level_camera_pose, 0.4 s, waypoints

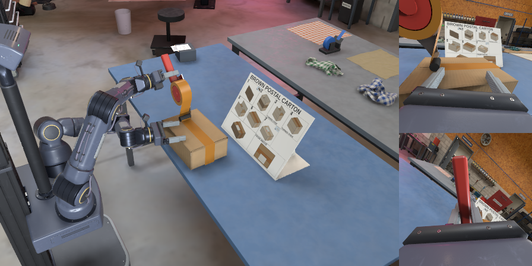R -105 802 1473, 85 0 52, 37 -70 -61, 22. L -78 968 1272, 96 4 29, 29 0 -96, 100. Base. Camera 1083, 0 61 79, 100 -1 0
R474700618585500552537430439022 L480742568596504529529500404100 B500500500

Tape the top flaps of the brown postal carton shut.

R469704626585500552535425444000 L481744568596508529529500404100
